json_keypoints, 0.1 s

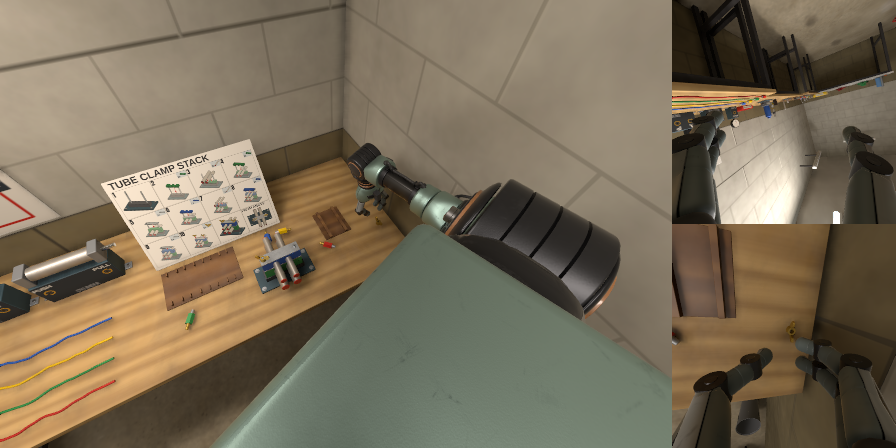R 408 -563 106, -6 -22 -97, -20 -95 23, 24, tips 0 -21 145, 12 21 147, -12 20 147. L 302 501 134, 63 72 -29, -65 69 30, 126, tips 0 75 145, 12 -74 147, -12 -74 147. Base. Head -47 54. Camera 100 -55 824, 40 -43 -81, -73 -68 0
{"right": {"points": [414.8, -536.5, 223.0, 412.4, -542.2, 101.1, 403.4, -584.4, 111.3], "thumb": [0.0, -21.3, 145.2], "index": [11.5, 20.5, 146.5], "middle": [-11.5, 20.0, 146.5]}, "left": {"points": [226.3, 414.5, 168.9, 254.2, 551.5, 155.9, 349.8, 450.1, 112.1], "thumb": [0.0, 75.1, 145.4], "index": [11.5, -74.1, 146.5], "middle": [-11.5, -74.1, 146.5]}, "base": [0.0, 0.0, 0.000], "head": [-0.824, 0.943]}

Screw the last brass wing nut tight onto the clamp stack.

{"right": {"points": [408.0, -543.0, 216.1, 405.8, -552.3, 94.5, 394.9, -593.8, 105.9], "thumb": [0.0, -21.5, 145.2], "index": [11.5, 20.6, 146.5], "middle": [-11.5, 20.3, 146.7]}, "left": {"points": [226.9, 415.0, 168.8, 254.7, 552.1, 155.5, 350.2, 450.5, 111.7]}, "base": [0.1, 0.0, 0.000]}
